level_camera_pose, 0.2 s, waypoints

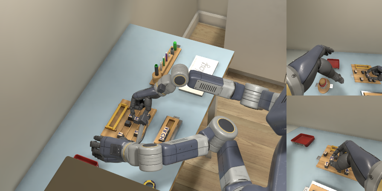R -115 1457 1109, -29 82 -50, -90 -6 43, 5, tips 15 32 124, 16 60 126, 6 44 68, -9 40 60, -21 40 54. L -173 1254 860, -6 77 64, 99 13 -6, 96, tips 15 12 123, 21 -106 124, 4 -106 125, -13 -107 122, -28 -104 102. Camera 1545, -5 77 64, 100 6 0
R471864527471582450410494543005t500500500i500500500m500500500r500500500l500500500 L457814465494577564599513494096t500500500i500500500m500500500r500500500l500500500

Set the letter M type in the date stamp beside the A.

R485864528468582452410490543000t501510497i501490497m500500497r500501497l500500499
